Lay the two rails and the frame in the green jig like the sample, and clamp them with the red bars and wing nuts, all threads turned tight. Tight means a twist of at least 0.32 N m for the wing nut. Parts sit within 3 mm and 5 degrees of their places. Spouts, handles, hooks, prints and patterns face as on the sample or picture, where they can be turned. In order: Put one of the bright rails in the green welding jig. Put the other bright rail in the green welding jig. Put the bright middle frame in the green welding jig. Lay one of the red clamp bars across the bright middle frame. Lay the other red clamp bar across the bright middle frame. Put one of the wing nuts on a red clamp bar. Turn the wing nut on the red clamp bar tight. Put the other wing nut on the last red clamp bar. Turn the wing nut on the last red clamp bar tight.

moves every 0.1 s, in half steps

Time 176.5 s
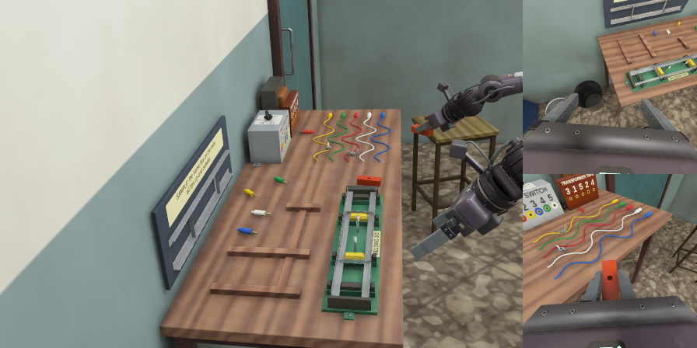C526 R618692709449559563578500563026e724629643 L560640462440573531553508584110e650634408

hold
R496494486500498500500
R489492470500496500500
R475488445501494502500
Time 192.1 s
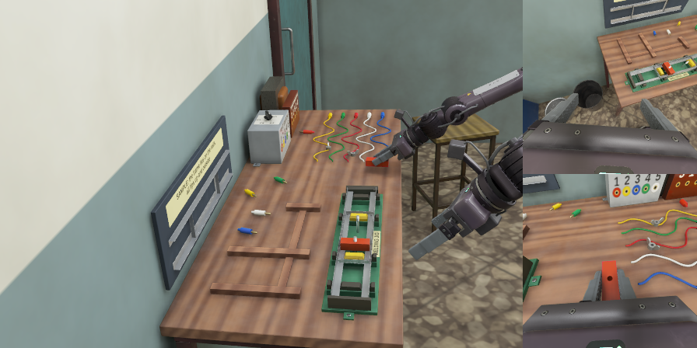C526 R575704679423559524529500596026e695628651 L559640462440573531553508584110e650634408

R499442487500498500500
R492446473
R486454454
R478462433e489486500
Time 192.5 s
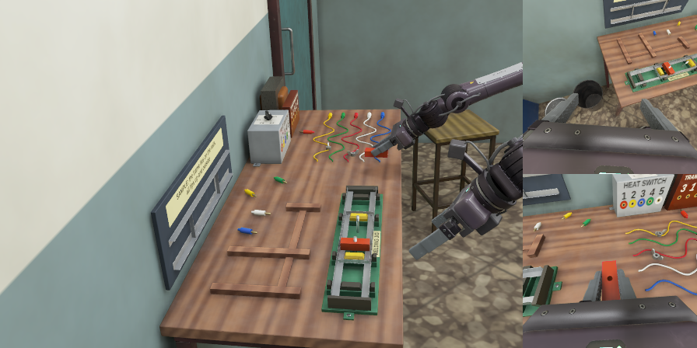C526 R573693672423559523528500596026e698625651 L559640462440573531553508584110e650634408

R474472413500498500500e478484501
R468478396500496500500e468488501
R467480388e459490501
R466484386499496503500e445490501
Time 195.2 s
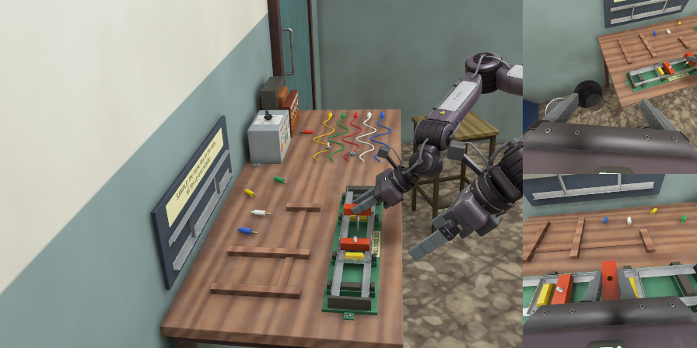C526 R545693585421559517520499598026e642624634 L559640462440573531553508584110e650634408

hold
hold
R503500501
R503504501499500503500
R503506501
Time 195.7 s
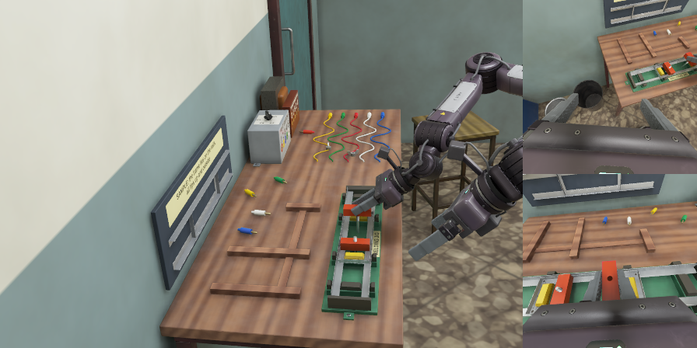C526 R545694585421558517520500598026e642624634 L559640462440573531553508584110e650634408

R504506500
R503506501
R502508499
R504508498
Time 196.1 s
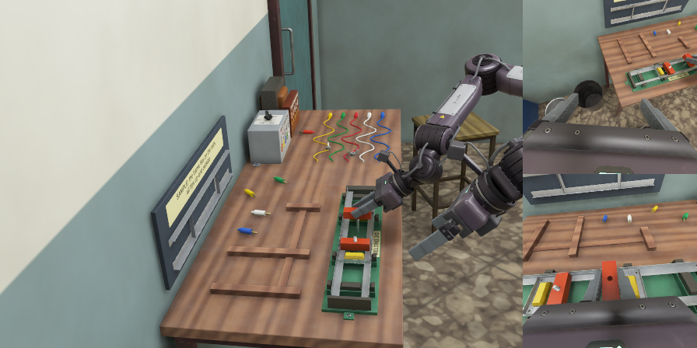C526 R545696585420558517520500598026e642625634 L559640462440573531553508584110e650634408

R504508500
R503508501
R503508501
R503506501
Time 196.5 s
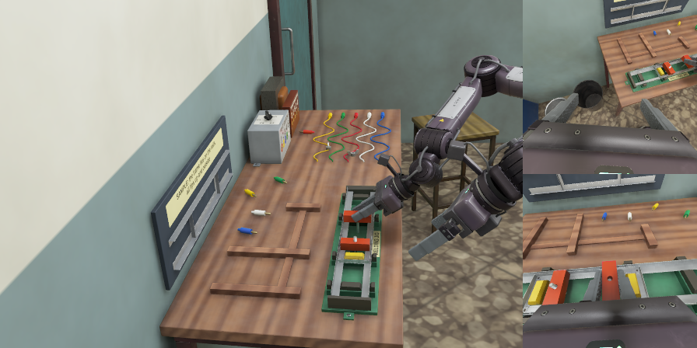C526 R545699585421558517521500598026e642626634 L559640462440573531553508584110e650634408

R503506501
R504506500
R504506500
R502508499
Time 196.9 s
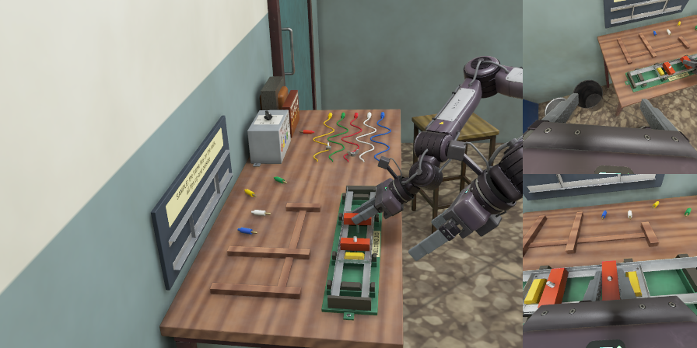C526 R545700585420558517521500598026e641626633 L559640462440573531553508584110e650634408

R502508499
R504508500
R504512500
R504514500
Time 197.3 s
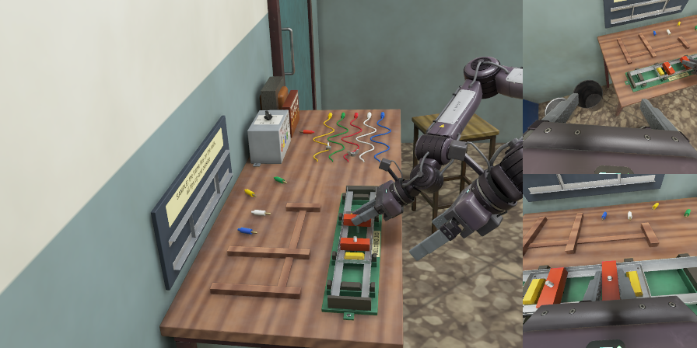C526 R545701585419556517521500598026e641627633 L559640462440573531553508584110e650634408

hold
R501498502500500500500
R503500501498500496500
hold
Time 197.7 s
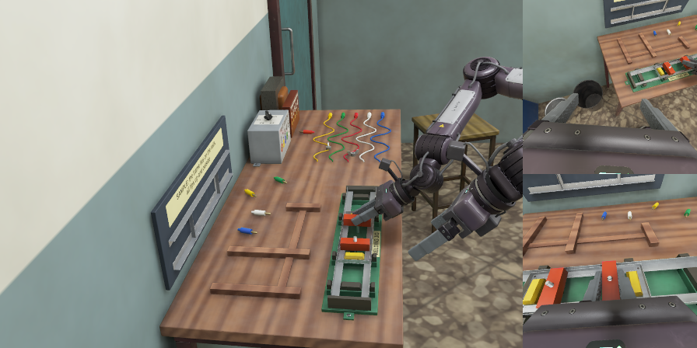C526 R545701585420557517521500598026e641627633 L559640462440574531553508584110e650634408

R503500501
hold
hold
R504500500498500496500
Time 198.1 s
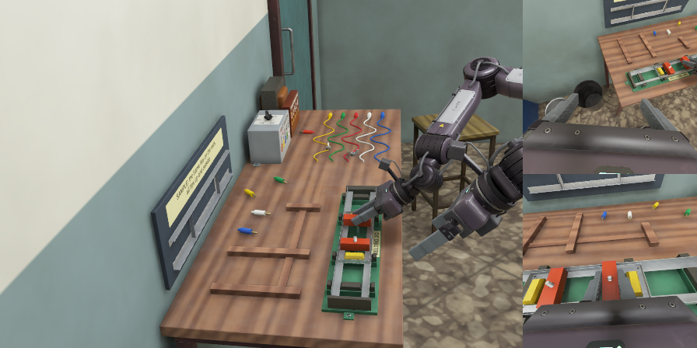C526 R545701585420557517521500598026e641627633 L559640462440573531553508584110e650634408

hold
R504498500
R504496500
R503494501
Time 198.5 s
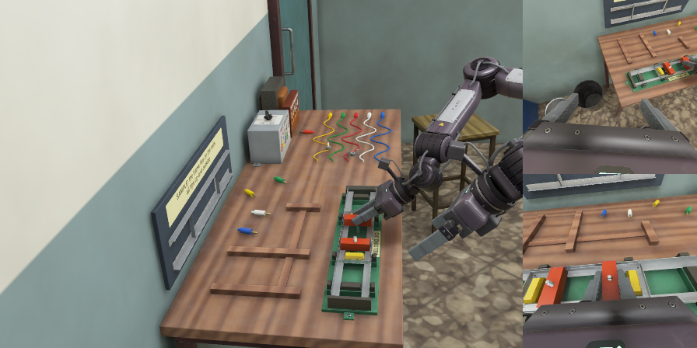C526 R546701585421559517521500598026e641627633 L559640462440573531553508584110e650634408

hold
hold
hold
hold
R502500499
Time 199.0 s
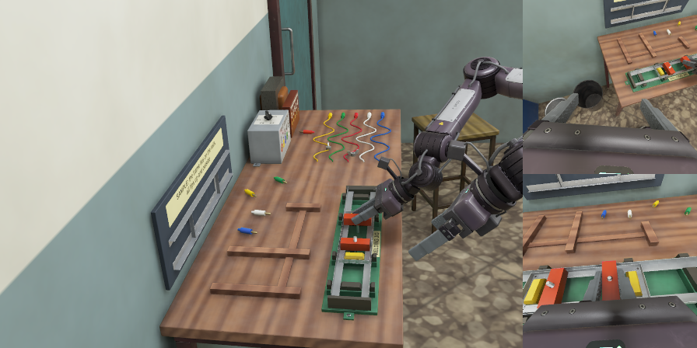C526 R545701585421558517521500598026e641627633 L559640462440573531553508584110e650634408

R502504499
R504506498
R504508500
R504510500
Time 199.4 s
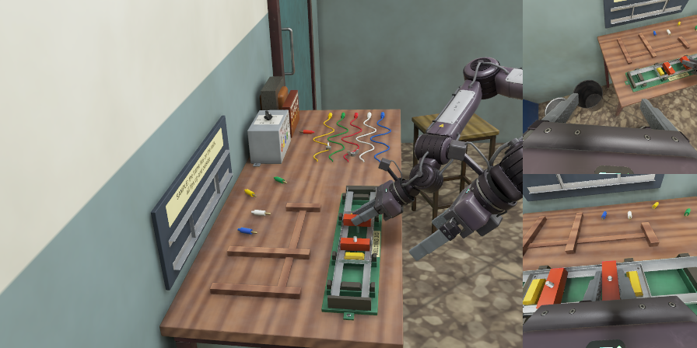C526 R545701585420557517521500598026e641627633 L559640462440573531553508584110e650634408

R504512500
R504512500498498496500
hold
R503498501499500498500
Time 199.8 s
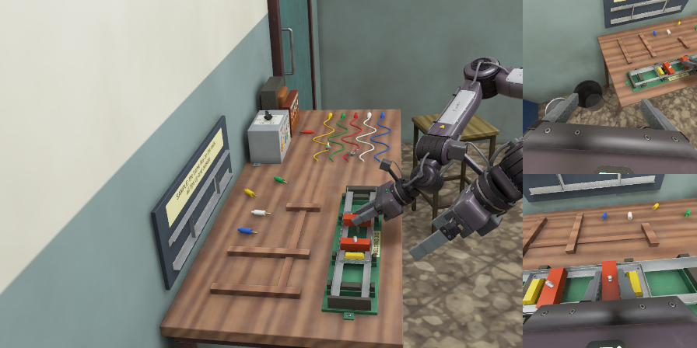C526 R545701585419556517521500598026e641627633 L559640462440573531553508584110e650634408

hold
hold
hold
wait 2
R504498500498500496500
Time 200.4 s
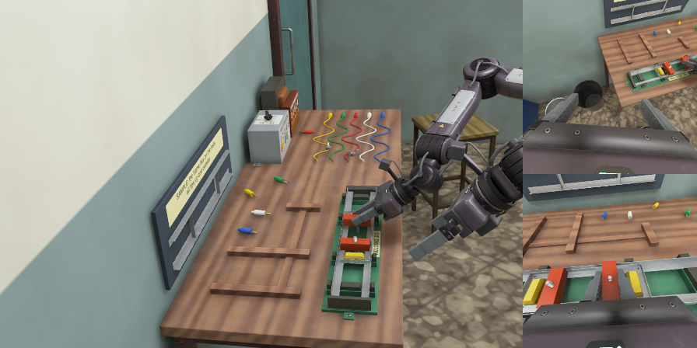C526 R545701585419557517521500598026e641627633 L559640462440573531553508584110e650634408

hold
hold
R503496501
R503494501
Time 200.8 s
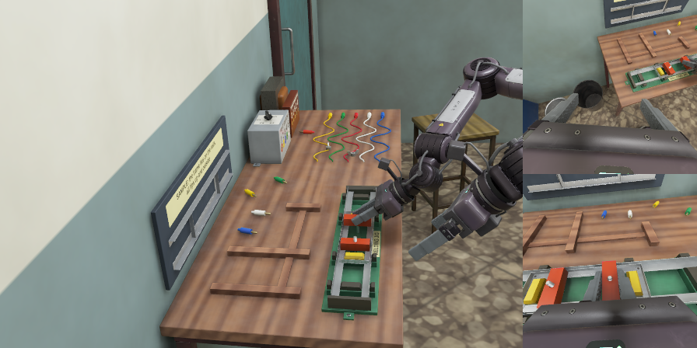C526 R545701585420558517521500598026e641627633 L559640462440573531553508584110e650634408

R502492499
hold
hold
hold
R504498500
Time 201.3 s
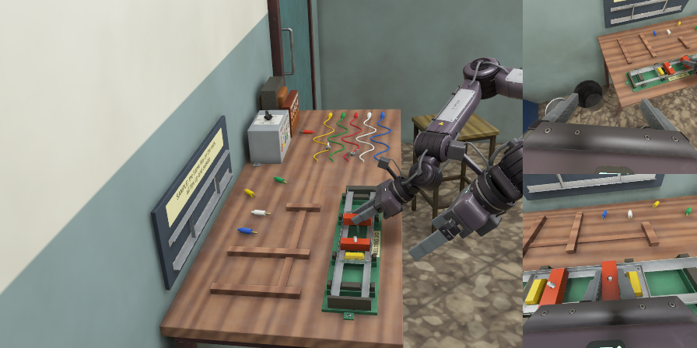C526 R545700585421558517521500598026e641627633 L559640462440573531553508584110e650634408

R505502502502500504500
R505504502
R503506501
R502506499
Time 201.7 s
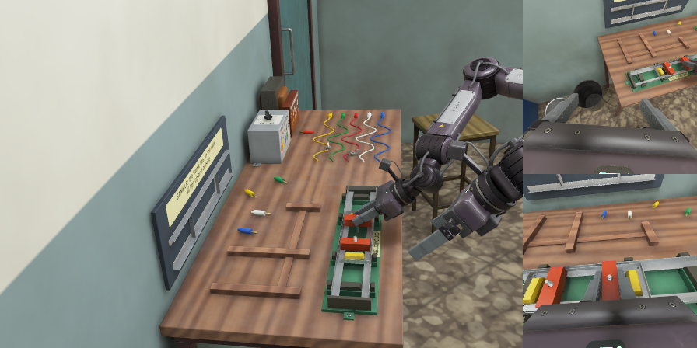C526 R545702585420557517521500598026e641628633 L559640462440573531553508584110e650634408

R503506501
R503504501
hold
R504498500
hold
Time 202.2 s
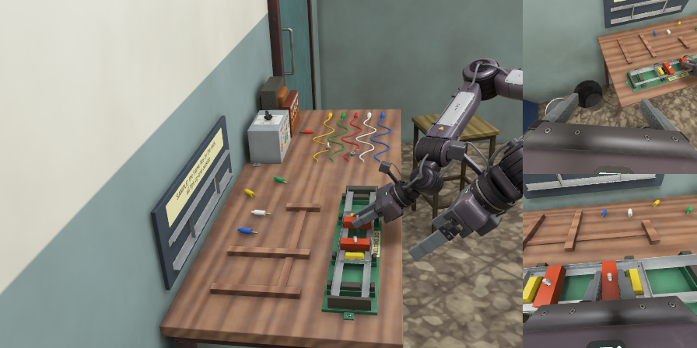C526 R545703585420557517521500598026e641628633 L559640462440573531553508584110e650634408

hold
R503500501498500501510
R503500501498500501509
hold
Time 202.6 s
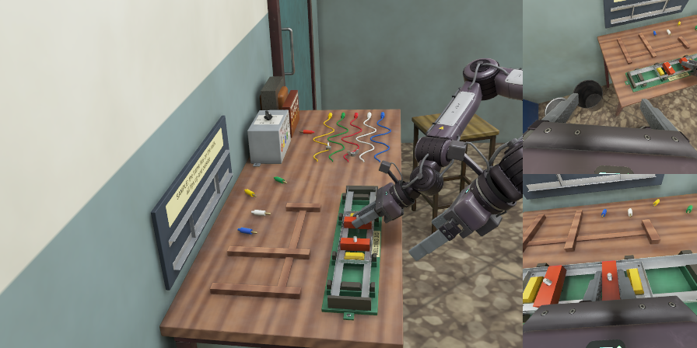C526 R545703585420557517521500598026e641628633 L559640462440573531553508584110e650634408

hold
hold
hold
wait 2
R503492501
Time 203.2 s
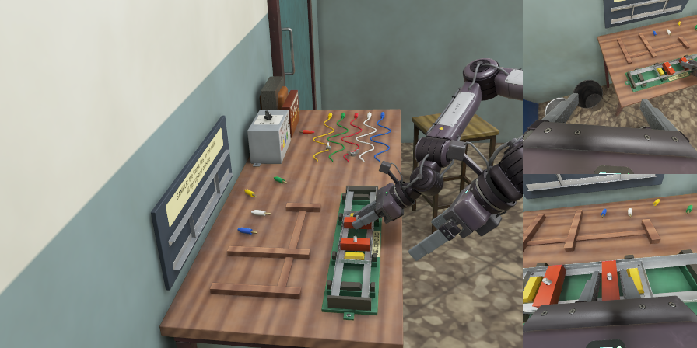C526 R546703585420557517521500598035e641628633 L559640462440573531553508584110e650634408

R503486501
R502478499
R502470499
R503462501
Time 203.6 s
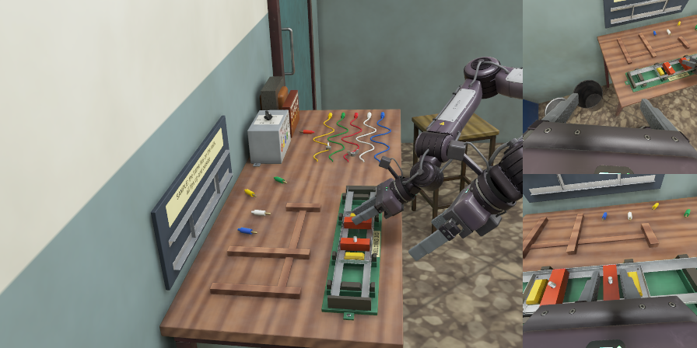C526 R545700585420557517521500598035e642627634 L559640462440573531553508584110e650634408

R503458501
R503462501
R503468501
R503478501
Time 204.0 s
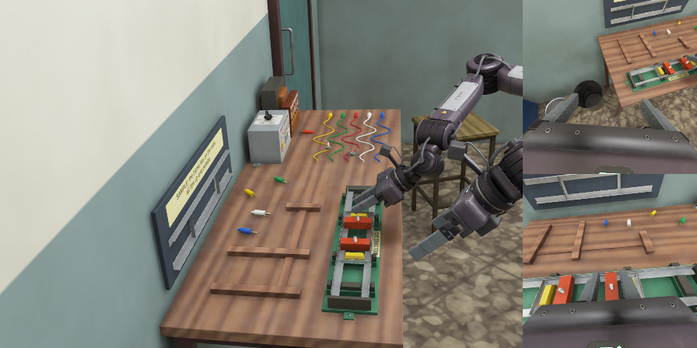C526 R546691585420557517521500598035e643625635 L559640462440573531553508584110e650634408

R503488501
R502494499
hold
hold
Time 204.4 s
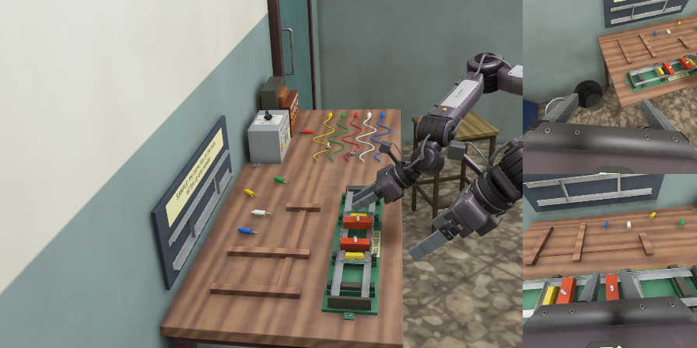C526 R546689585420557517521500598035e643624635 L559640462440573531553508584110e650634408

R503498501
B501500501
B507502506
B518505515
B531509524
